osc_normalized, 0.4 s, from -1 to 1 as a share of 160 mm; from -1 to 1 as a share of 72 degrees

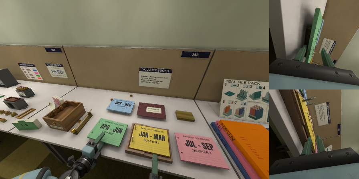R 412 -34 832, 100 0 0, 0 0 100, 17. L 453 260 825, 98 -7 -20, 20 -1 98, 50. Base. Head 12 31. Camera 201 19 1335, 84 18 -52, 21 -98 0

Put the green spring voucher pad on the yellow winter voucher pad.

[-0.019, -0.308, 0.023, 0.002, 0.033, -0.003, 0.08, -0.003, -0.002, 0.025, 0.000, 0.000, 0.000, 1.00, 0.000, 0.000, 0.000, 0.000, 0.000]
